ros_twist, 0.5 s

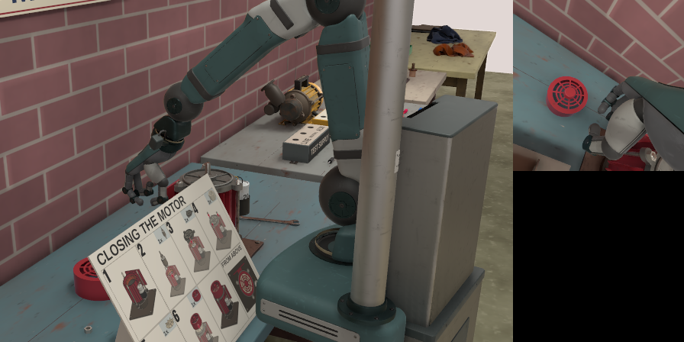R 462 91 175, -20 7 -98, 98 3 -20, 12, tips 17 28 106, 18 66 108, 6 44 74. Base. Camera -416 1032 720, 52 -79 -34, -83 -56 2

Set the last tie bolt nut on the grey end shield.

twist: {linear: {x: -0.030, y: 0.194, z: -0.107}, angular: {x: 0.06, y: 0.10, z: 0.30}}
gripper: {position: 0.012}
thumb: {thumb_x: 0.000, thumb_y: 0.000, thumb_z: 0.000}
index: {index_x: 0.000, index_y: 0.000, index_z: 0.000}
middle: {middle_x: 0.000, middle_y: 0.000, middle_z: 0.000}
cmd_vel: {linear: {x: 0.000, y: 0.000}, angular: {z: 0.000}}
